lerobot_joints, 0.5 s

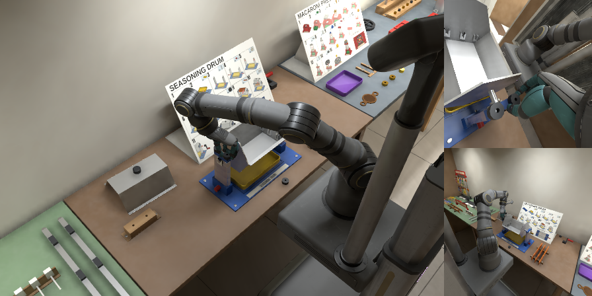R joints -60 41 -43 74 21 112 169, 378 200 186, 0 0 -100, -89 -46 0, 10, tips 13 24 104, 13 57 105, 6 37 53. Torso joints 519. Base. Camera -241 804 1116, 50 -48 -72, -69 -72 -1
{"j1.pos": -59.9, "j2.pos": 41.0, "j3.pos": -43.3, "j4.pos": 73.7, "j5.pos": 21.2, "j6.pos": 112.0, "j7.pos": 169.4, "grip.pos": 13, "thumb_x.pos": 12.9, "thumb_y.pos": 24.1, "thumb_z.pos": 103.9, "index_x.pos": 12.8, "index_y.pos": 56.6, "index_z.pos": 105.2, "middle_x.pos": 5.7, "middle_y.pos": 36.9, "middle_z.pos": 53.1, "t1.pos": 519.2, "forward.pos": 0.0, "left.pos": 0.0, "turn_left.pos": 0.0}

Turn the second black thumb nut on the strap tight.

{"j1.pos": -73.9, "j2.pos": 27.1, "j3.pos": -37.4, "j4.pos": 90.7, "j5.pos": -12.5, "j6.pos": 90.4, "j7.pos": 129.4, "grip.pos": 20, "thumb_x.pos": 13.0, "thumb_y.pos": 20.2, "thumb_z.pos": 103.9, "index_x.pos": 13.9, "index_y.pos": 59.3, "index_z.pos": 105.3, "middle_x.pos": 5.6, "middle_y.pos": 36.7, "middle_z.pos": 55.3, "t1.pos": 519.3, "forward.pos": 0.0, "left.pos": 0.0, "turn_left.pos": 0.0}
